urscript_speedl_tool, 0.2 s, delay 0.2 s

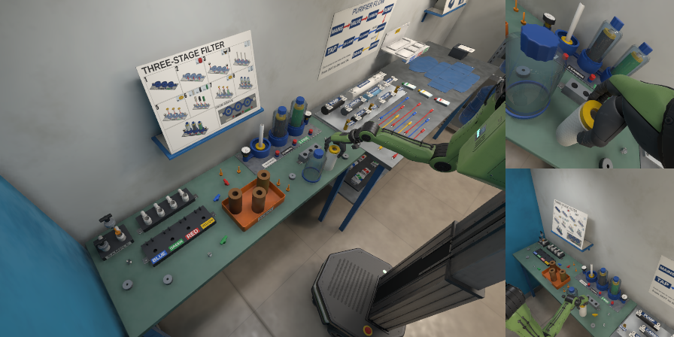R 427 901 869, 0 100 0, -69 0 72, 49, tips 15 15 124, 24 79 125, 6 80 125, -10 40 60. Base. Camera 1010, 3 77 64, 100 -3 0

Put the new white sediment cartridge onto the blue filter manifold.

speedl(in_tool([0.001, 0.005, -0.127, 0.01, 0.00, 0.07]), a=5)
rq_move(164)
set_thumb([0.000, 0.000, 0.000])
set_index([0.000, 0.000, 0.000])
set_middle([0.000, 0.000, 0.000])
set_ring([0.000, 0.000, 0.000])
set_base([0.000, 0.000, 0.00])
